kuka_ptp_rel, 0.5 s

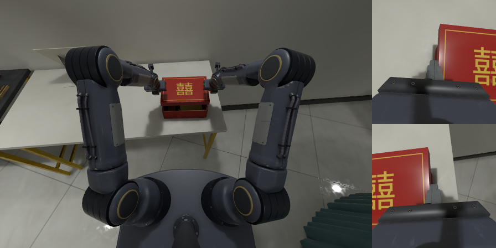R joints -7 53 -3 84 -44 19 36, 658 -142 130, 50 8 -87, 6 -100 -5, 0. L joints -15 52 -17 87 -24 14 25, 648 159 131, 50 -4 -87, 1 -100 5, 0. Torso joints 562. Base. Head 0 60. Camera 44 0 779, 50 0 -87, 0 -100 0

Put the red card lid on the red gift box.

R: PTP_REL {A1 0.37, A2 0.56, A3 0.43, A4 -0.84, A5 0.18, A6 0.45, A7 -0.46}
R: GRIP(2.7)
L: PTP_REL {A1 0.40, A2 0.51, A3 0.37, A4 -0.84, A5 0.06, A6 0.45, A7 -0.22}
L: GRIP(5.0)
SET_base({forward -32.9, left 0.0, turn_left 0.00})
